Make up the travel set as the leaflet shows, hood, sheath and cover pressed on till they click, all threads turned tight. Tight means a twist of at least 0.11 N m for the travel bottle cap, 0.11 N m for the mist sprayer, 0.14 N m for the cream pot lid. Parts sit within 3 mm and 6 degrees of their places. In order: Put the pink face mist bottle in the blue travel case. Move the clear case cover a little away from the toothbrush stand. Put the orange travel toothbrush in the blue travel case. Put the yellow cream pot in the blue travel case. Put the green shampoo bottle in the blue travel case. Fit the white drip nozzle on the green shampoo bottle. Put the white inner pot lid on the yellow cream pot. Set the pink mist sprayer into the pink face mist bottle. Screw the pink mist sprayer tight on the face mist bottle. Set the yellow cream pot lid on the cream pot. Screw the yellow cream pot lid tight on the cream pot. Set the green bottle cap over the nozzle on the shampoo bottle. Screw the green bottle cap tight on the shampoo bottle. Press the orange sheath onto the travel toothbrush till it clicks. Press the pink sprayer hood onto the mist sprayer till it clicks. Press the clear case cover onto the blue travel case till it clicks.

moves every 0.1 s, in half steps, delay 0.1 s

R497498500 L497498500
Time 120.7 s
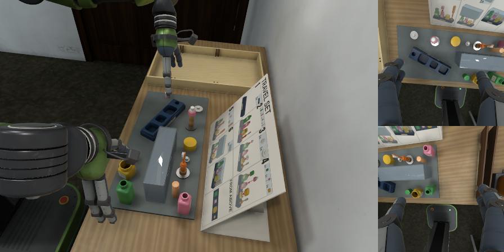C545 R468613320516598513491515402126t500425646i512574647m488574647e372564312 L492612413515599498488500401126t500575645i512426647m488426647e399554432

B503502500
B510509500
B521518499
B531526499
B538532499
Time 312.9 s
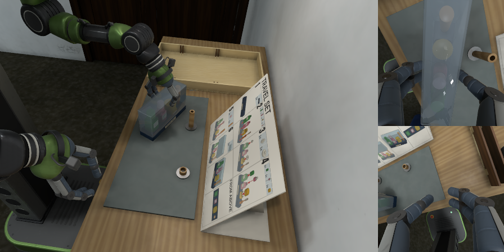C545 R450626326542591506466521408026t500478646i512521647m488521646e355589361 L484647426505599513584503446055t500536644i512464646m488464646e385591459

Lt500503500i500497500m500497500
L496496502t500508501i500492501m500492501
L496480502t500518501i500485501m500485501
L496458502500500497500t500514501
L483426504496500489500m500492500
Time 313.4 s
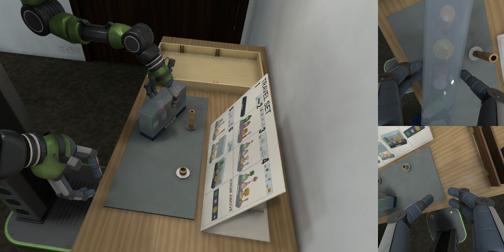C545 R450626326542591506466521408026t500478646i512521647m488521646e355589361 L483647426505599513584503446074t500546645i512455647m488455647e385591459

L465400510494500479500
L435384519488500467500
L413384527487500459500
L412400528489500463500
L426422524492500472500
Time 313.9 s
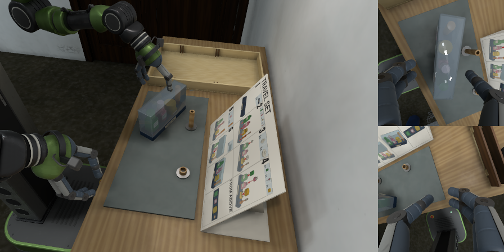C545 R450626326542591506466521408026t500478646i512521647m488521646e355589361 L476628429520598508584487447090t500554645i512447647m488447647e370590465

L455452514496500483500
hold
hold
hold
L497500500
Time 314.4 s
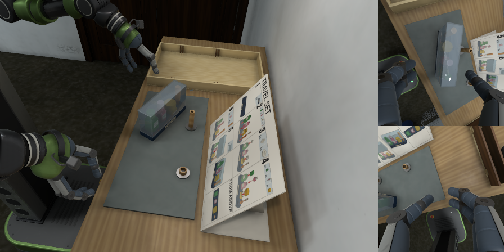C545 R450626326542591506466521408026t500478646i512521647m488521646e355589361 L467618431533594505581474447090t500554645i512447647m488447647e356586471

hold
hold
hold
hold
hold
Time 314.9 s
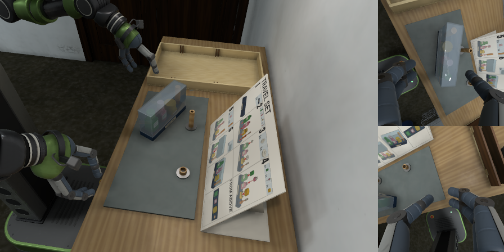C545 R450626326542591506466521408026t500478646i512521647m488521646e355589361 L467618432533594505581474447090t500554645i512447647m488447647e356586471

hold
hold
hold
hold
hold
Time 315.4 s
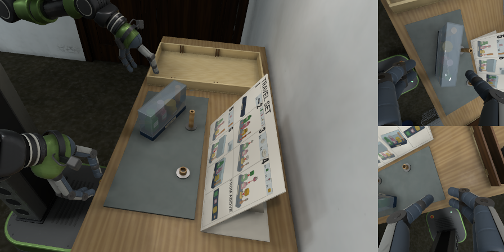C545 R450626326542591506466521408026t500478646i512521647m488521646e355589361 L467618431533594505581474447090t500554645i512447647m488447647e356586471

hold
hold
hold
hold
hold
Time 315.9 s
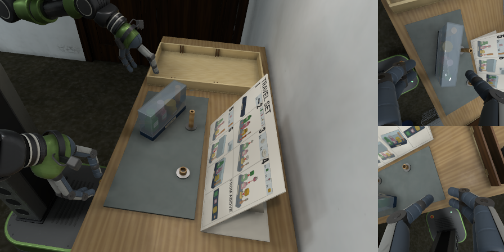C545 R450626326542591506466521408026t500478646i512521647m488521646e355589361 L467618431533594505581474447090t500554645i512447647m488447647e356586471

done
